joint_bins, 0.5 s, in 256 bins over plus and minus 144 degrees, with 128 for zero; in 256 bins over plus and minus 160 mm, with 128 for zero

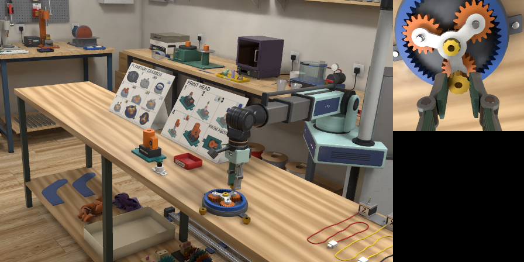R joints -53 94 125 124 0 -94 -160, 474 565 74, 0 0 -100, 54 -84 0, 24. Torso joints 613. Base. Camera 503 1917 707, 8 -94 -32, -99 -10 5

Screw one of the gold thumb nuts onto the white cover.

128 127 128 128 128 129 128 0 128 128 128 128
